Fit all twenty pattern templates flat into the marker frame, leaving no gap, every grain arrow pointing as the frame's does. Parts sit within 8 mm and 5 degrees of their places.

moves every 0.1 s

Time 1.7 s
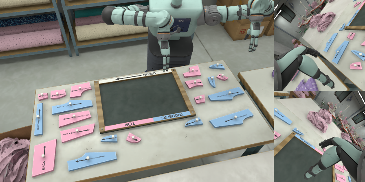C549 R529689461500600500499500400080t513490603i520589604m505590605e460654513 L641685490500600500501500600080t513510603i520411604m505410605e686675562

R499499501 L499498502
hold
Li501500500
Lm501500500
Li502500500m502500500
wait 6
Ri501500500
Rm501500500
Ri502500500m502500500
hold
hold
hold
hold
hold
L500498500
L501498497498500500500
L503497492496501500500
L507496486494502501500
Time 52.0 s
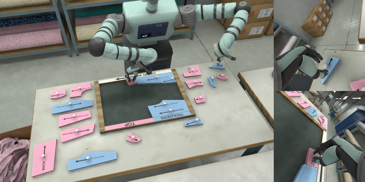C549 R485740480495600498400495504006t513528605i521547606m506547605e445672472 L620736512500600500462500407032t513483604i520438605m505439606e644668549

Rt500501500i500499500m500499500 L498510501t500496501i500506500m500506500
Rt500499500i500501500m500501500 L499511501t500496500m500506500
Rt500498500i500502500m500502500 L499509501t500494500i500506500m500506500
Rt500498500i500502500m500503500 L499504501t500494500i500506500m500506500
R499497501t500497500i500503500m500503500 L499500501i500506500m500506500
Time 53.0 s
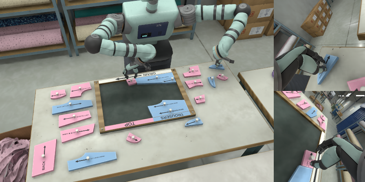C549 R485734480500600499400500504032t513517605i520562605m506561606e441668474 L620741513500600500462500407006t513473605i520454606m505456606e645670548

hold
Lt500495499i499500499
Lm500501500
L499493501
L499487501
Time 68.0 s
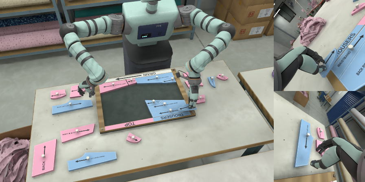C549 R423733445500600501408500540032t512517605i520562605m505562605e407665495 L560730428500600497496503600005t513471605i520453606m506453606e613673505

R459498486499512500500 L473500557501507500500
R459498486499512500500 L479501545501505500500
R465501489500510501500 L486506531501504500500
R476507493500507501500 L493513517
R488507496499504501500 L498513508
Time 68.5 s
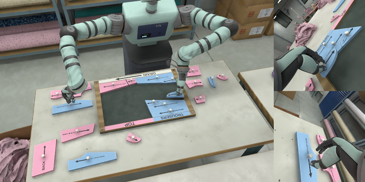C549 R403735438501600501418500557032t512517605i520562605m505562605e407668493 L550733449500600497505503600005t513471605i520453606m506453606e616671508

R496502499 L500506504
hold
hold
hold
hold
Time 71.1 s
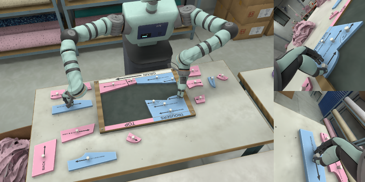C549 R402742437500600500419500558010t513528605i520550606m505552605e407672492 L551737448499600500505501600019t513478605i520446605m506446605e617673507

Ri500494500m500495500 Lm500492500
Ri500499500m500495500 Lt500503500
Ri500501499m500494500
Rt501503499i500497499m500499499
R500497501t501507499i499495499
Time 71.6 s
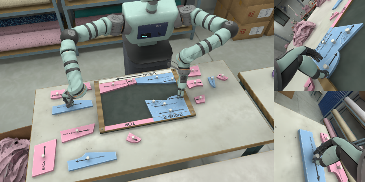C549 R402742437500600500419500558007t512526605i520547605m506545606e407672492 L551734448500600500505500600038t513486605i520436606m506435605e616673507

R500493501
R501487501m500499500
R501477502t500504499
R501472502
R501480502m500499499
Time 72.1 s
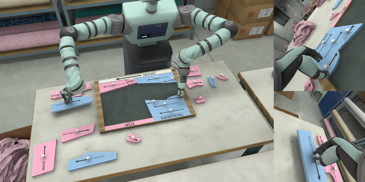C549 R402735437500600500419500558006t512527605i520546606m506546605e407668494 L551734448500600500505500600038t513486605i520436606m506435605e616673507

hold
L501499501
hold
R502496501 L502498501
R509491500499495501500 L508495502500495500500
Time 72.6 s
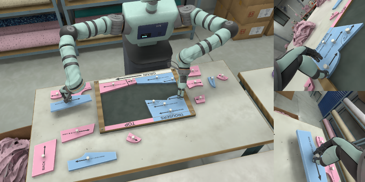C549 R402732437500600500419500558006t512527605i520545606m506546605e407667494 L551734448500600500505500600038t513486605i520436606m506435605e617673508

R518487499499488501500 L516493504500489500500
R534489497499477501500 L529495507500479500500
R548494496499468501500 L540498509500470500500
R553497496499465500500 L545498511500466500500
R554498497500464500500 L545498513500466500500
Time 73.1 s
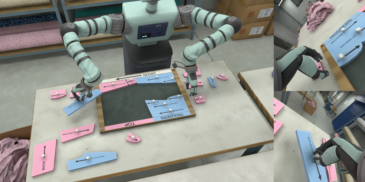C549 R422729435499600498401499515006t512527605i520545606m506546605e409663494 L568733451499600500462500593038t513486605i520436606m506435605e621669512

R554498499500464500500 L543499514500466499500
R554498500500464499500 L541499516500466499500
R554498501500464499500 L540498518500465499500
R554498503500464499500 L540499519501465499500
R554499504501464499500 L539499521501466500500
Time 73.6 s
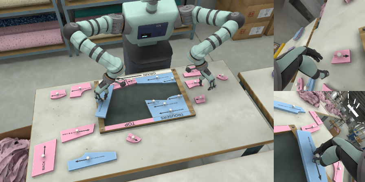C549 R451729435500600497414498449006t512527605i520545606m506546605e414662490 L591733460499600500414500551038t513486605i520436606m506435605e626666518

R554499505501464499500 L537498522500466500500
R554498507500463499500t502505498 L535499524500465499500
R554498508500463499500 L534499525501465499500
R553498509500464499500 L533498526501466500500
R553499510500464499500 L531499526501466500500
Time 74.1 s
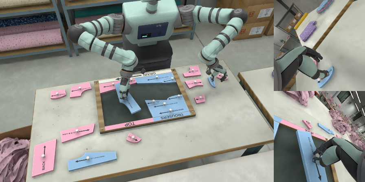C549 R481729439501600498467499406005t512527604i520545606m506546605e421662485 L610733473499600499401499488038t513486605i520436606m506435605e631665525

R552499512500464499500 L529499527501465499500
R552498513501463499500 L527499528501465499500
R551498514501463499500 L525499530501466500500
R550498515500464499500 L524499530500466500500
R550498516500464499500 L523498531500466499500
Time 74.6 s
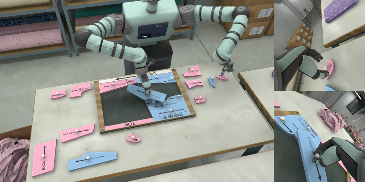C549 R507729445501600500528500404005t513527604i520545606m506546605e429664479 L623733486499600500424499435038t513486605i520436606m506435605e638667535

R548499516500465499500 L521499530501468500500
R539500515500470499500 L514499523501476500500
R529502511501477499500 L508498514501485500500
R516510506501487499500 L503498507500493500500
R506517503500494499500 L499498503500498499500
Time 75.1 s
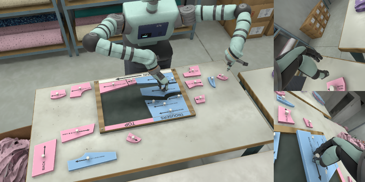C549 R528730453501600501574500433005t513527604i520545606m506546605e439667475 L632733498499600500460500408038t513486605i520436606m506435605e643668543

R501512502 L498498501
hold
R500499501500500499500
hold
R499498501
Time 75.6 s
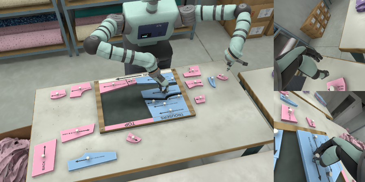C549 R530735454502600502576499435005t513527604i520545606m506546605e439670474 L631733498500600500461500408038t513486605i520436606m506435605e642668543

hold
hold
R498498501 L498498501
L497498501
hold
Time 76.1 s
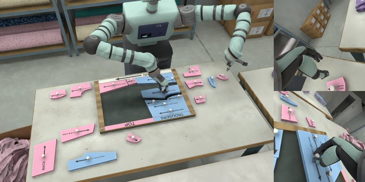C549 R529735454502600502576499435005t513527604i520545606m506546605e439670474 L631733498500600500461500408038t513486605i520436606m506435605e642668543

Rt500504499
hold
hold
R499500501499498499500
R500502502498497498500
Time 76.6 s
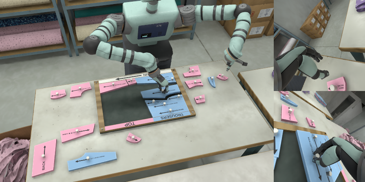C549 R529735454502600501576499435005t512527604i520545606m506546605e438670474 L631733498500600500461500408038t513486605i520436606m506435605e642668543

R500502502498498498500
R500501501
R499502501
R499504501
R502505498
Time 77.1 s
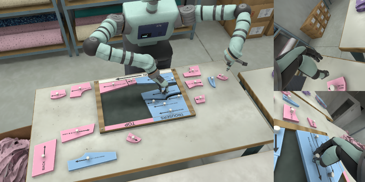C549 R530737454504600499578496438005t512527604i520545606m506546605e438672473 L631733498500600500461500408038t513486605i520436606m506435605e642668543

R504504496
R504503497
R502502498
hold
hold
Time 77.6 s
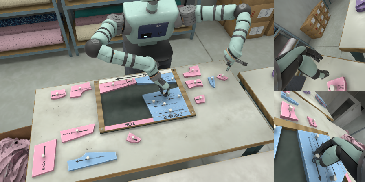C549 R531740452504600500578496437005t512527604i520545606m506546605e440674473 L631733498500600500461500408038t513486605i520436606m506435605e642668543

hold
R499499501t501502500i500498499
Rt501500500i500499500m500499500
Rt500499500i500501500m500501500
Rt500498500i500502500m500502500
Rt500498500i500503500m500503500
R500497501t500497500i500503500m500504500
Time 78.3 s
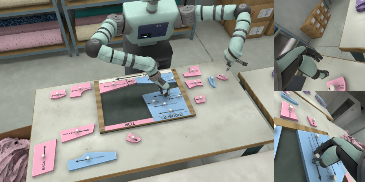C549 R531740452504600499578496437010t512525604i520548606m506548605e440674473 L631733498500600500461500408038t513486605i520436606m506435605e642668543

R500488501500500503500t500492500i499512500m500511500e506487501
R500479501501500505500t500487500i500517500m500515501
R500483501t500490500i500513500m500513501
Rt501495500i500508499m500508500
Rt501500500
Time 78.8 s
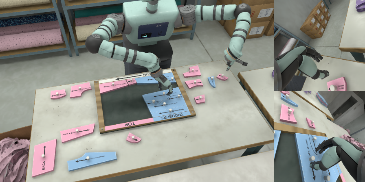C549 R532734452500600500578500437038t512513605i520564606m506563606e442668473 L631733499500600500461500408038t513486605i520436606m506435605e642668543

Ri500501500
Rt500501500
hold
B501497500
B503488500
B505475500
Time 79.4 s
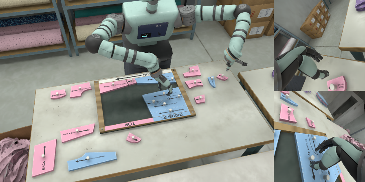C549 R531734451499600500578501437038t513514605i520565606m506565605e440668472 L630733498500600500461500408038t513486605i520436606m506435605e640668542

B508462501
B510452501
B511445500
B512442500
B513441501
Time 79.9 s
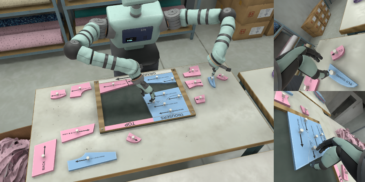C549 R507734441500600501578500438038t513514605i520565606m506565605e415668462 L607733488500600500461500408038t513486605i520436606m506435605e615668531

B512443501
B510449501
B509458500
B507469500
B504481500
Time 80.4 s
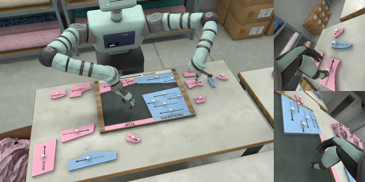C549 R480734429500600501578500438038t513514605i520565606m506565605e392668451 L579732476501600500461500408038t513486605i520436606m506435605e592668521

hold
R503498503
hold
hold
L497498499500500500500
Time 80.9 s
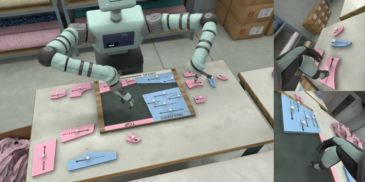C549 R480734429500600500578500438038t513514605i520565606m506565605e390668450 L579733476500600500461500408038t513486605i520436606m506435605e590668521

hold
hold
hold
L499510502t500498500i500502500m500501500
L499521502t500494500i500506500m500505500
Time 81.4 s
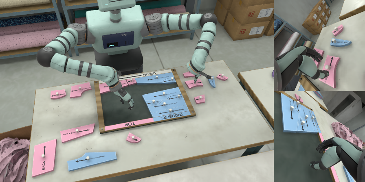C549 R480734429500600500578500438038t513514605i520565606m506565605e390668450 L579735476500600500461500408037t513486605i520436606m506435605e590669520

L499519501
L499511501t500495500i500506500m500505500
L499504501t500496500i500506500m500505500
Lt500496500i500506500m500505500
Lt500496500i500507500m500505500
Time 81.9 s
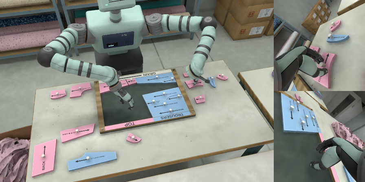C549 R480734429500600500578500438038t513514605i520565606m506565605e390668450 L579741476500600500461500408021t513479605i520446606m506443605e591672519

Lt500495500i500507500m500505500
Li500507500m500505500
Lt500495500i500507500m500505500
Lt500495500i500507499m500506500
Lt500495500m500506500
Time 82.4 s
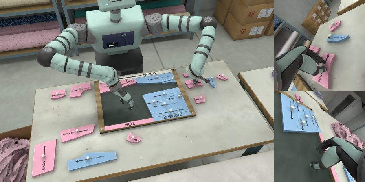C549 R480734429500600500578500438038t513514605i520565606m506565605e390668450 L579741476500600500461500408008t513473605i521454606m506450605e591672519

Lt499500500i499502499m500504500
Lt500496499i499502500m499501499
L499499501
L499498501
L499494501m500501499
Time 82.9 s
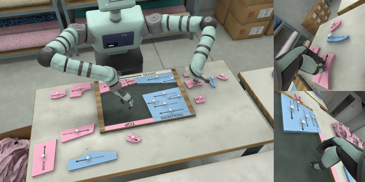C549 R480734429500600500578500438038t513514605i520565606m506565605e390668450 L579741476500600500461500408005t513472605i520457606m505452606e591672519

L499488501
L499478501
L499472501
L499480501
hold
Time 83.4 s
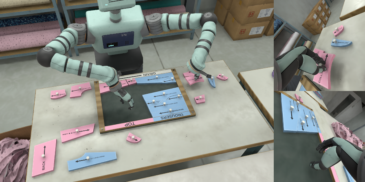C549 R480734429500600500578500438038t513514605i520565606m506565605e390668450 L579732476500600500461500408005t513472605i520457606m505452605e590668521

hold
hold
R491496499500505500500t500503500i500497500m500497500 L494494496501505501500
R480494497500512500500m500499500 L487491490501512501500
R465495494500523500500t500503500m500499500 L477493482501521501500
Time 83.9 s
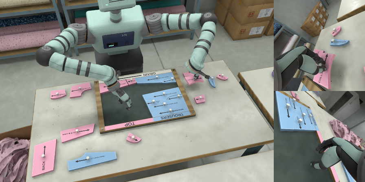C549 R476733428500600500573500431034t513516605i520562606m506563605e387667451 L577731474499600501453500412005t513472605i520457606m505452605e589666518

R452498492500532500500i500498500m500499500 L468496475502530502500
R447499493500536500500i500500499 L463498471501534501500
R447498496500537500500 L461498471500534500500
R448498499500536501500i500501500m500499500 L461498472500534500500
R449498502500536501500 L461499473500534501500
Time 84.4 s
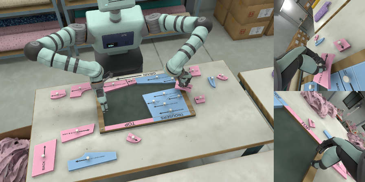C549 R452733424501600500523500403032t513517605i520562605m506562605e374664457 L559730460499600504414502449005t513472605i520457606m505452605e578663501

R449499505500537501500 L460499473499534501500
R450499507500537501500 L459498474499534501500
R452499509500537501500 L458498474500534500500
R454498512500537501500 L457499474500534500500
R456499515501536501500 L456499475499534501500e481506483
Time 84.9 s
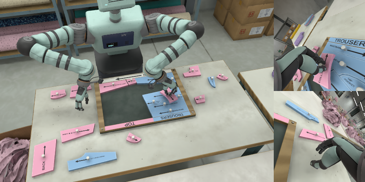C549 R424733427501600500455500411032t513517605i520562605m506562605e365662464 L537730444502600505401502512005t513472605i520457606m505452605e565661489

R457499517501536501500 L456498476499534501500
R459498519500537501500 L455498477500534501500
R461498520500537501500 L454499478500534501500
R463499522501537501500 L453499479499534501500
R464499524501537501500 L453499480499535502500
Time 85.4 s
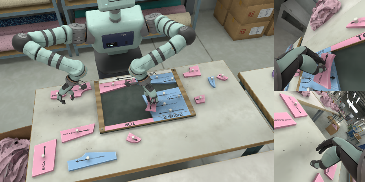C549 R401733436501600499408501460032t513517605i520562605m506562605e357662471 L512730430505600504429501570005t513472605i520457606m505451605e553663481

R467498526501536501500 L453498480500535502500
R469498527501536501500 L452498481500534501500
R471499528501537501500 L451499483499534501500e484518489
R474500528501535501500 L451499484499534502500
R482504522501526500500 L451498485500534502500
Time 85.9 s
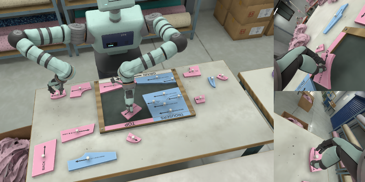C549 R382733452500600500406500533032t513517605i520562605m506562605e347665482 L482730418506600500493500600005t513472605i520457606m505451605e544670475

R490508515501517500500 L452499486500533501500
R496506508500509501500 L460500489499528502500
L471502492499521502500
R501498501 L484508496499513501500
L493513499500506501500
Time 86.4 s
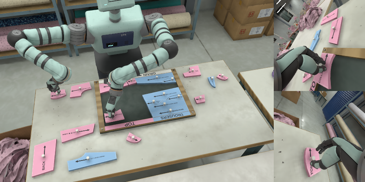C549 R379736455500600500412500548032t513517605i520562605m506562605e345666484 L462733413505600498538500592005t513472605i520457606m505451605e534677471

L498510500
hold
hold
hold
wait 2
R502498502 L502498501
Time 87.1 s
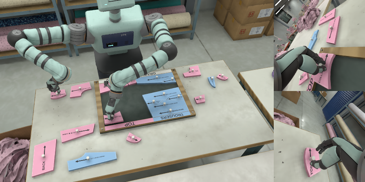C549 R379736455500600500412500548032t513517605i520562605m506562605e345666484 L461736412504600498540500592005t513472605i520457606m505451605e533679471

L503498502
R502498501 L502498502
hold
hold
L501499501499500500500
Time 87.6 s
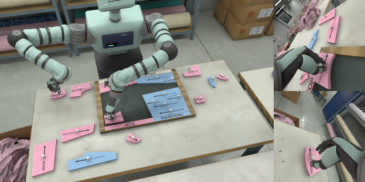C549 R380736455500600500412500548032t513517605i520562605m506562605e346666483 L462736412504600498540500592005t513472605i520457606m505451605e534679471

L501500502498500500500
L501502502
L501505501
L499505499
L498503497
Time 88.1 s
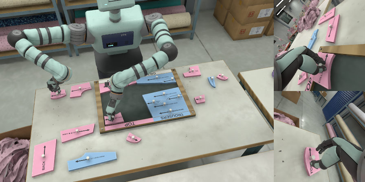C549 R380736455500600500412500548032t513517605i520562605m506562605e346666483 L462738412504600497540501592005t513472605i520457606m505451605e533680471

L498502497
L498502498
hold
hold
hold
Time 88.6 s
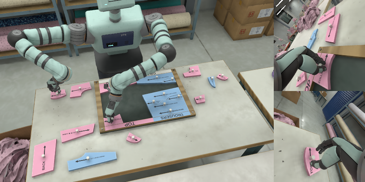C549 R380736455500600500412500548032t513517605i520562605m506562605e346666483 L461740411504600497540501592004t513472605i520458606m505452605e532681471

R500505502t500505500i500495500m500495500 Lt500498500m500501500
R499510502501500499500 Lt499500500i500499500m500501500
R500511502t500505500i500495500m500495500 Lt500501500m500499500
R500509501500500500500t500505500i500495500m500495500 Lt500502500i500498501m500498500
R500504501i500495500m500495500 Lt500502500i500497501m500497500
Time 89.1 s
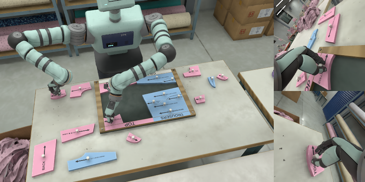C549 R379742456500600501412500548018t513524605i520555605m506555605e346668482 L461740411504600497540501592008t513474605i520456606m505450606e532681471

R501500501t500504500i500494500m500495500 L501497501500500501500t500503500i500497500m500497500
Rt500505500i500494500m500495500 L501488501501500503500t500507499i500488499m500492499
Rt500505500i500494500m500495500 L502480501503500504500t500511499i500483499m500487499
Rt499505500i500494500m500495500 L501484501t500511500m500488500
Ri500494500m500495500 L501493501t500506500i500489500
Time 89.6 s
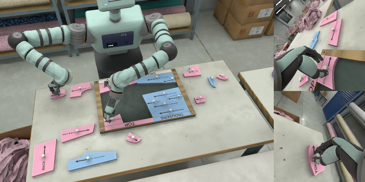C549 R380742456500600501412500548007t513529605i521548606m506548606e346668482 L461734411500600499540500592032t512484605i520441605m505438605e533679471

Rt500503499i499498499m500499499 Lm500498500
Rt501505498i499498499m500499499
Ri499499499
R501497501t501504499
R500493501
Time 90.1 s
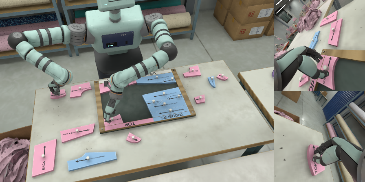C549 R380741456500600501412500548006t513529605i520547606m506548605e346668482 L461734410500600500540500592038t512486605i520435605m505436605e533679471

R500488501
R501478501
R501472502
R501481502
hold
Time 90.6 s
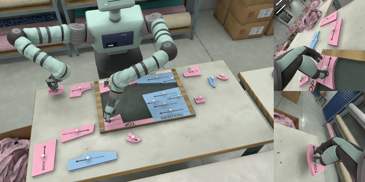C549 R380732456501600500412500548006t513529605i520547606m506548605e345666485 L461734411500600499540500592038t512486605i520435605m505436605e533679471

hold
hold
R505494495501500501500 L510496501500498501500
R511490487502500501500 L523494500500494501500e516501502
R522492476503499501500e524494469 L542496498500490500500e527500506
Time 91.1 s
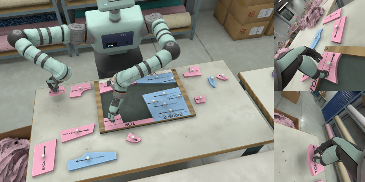C549 R382731453500600502412499548006t513529605i520547606m506548605e347665481 L465733410500600499536501593038t512486605i520435605m505436605e537679472

R532496467503499501500 L557498496500486500500e536498510
R539498465 L564498496500484500500e538498513
R542499467 L565499497501483500500e535498514
R545498470499499500500 L564498497501483500500
R548498473 L564498497500484499500
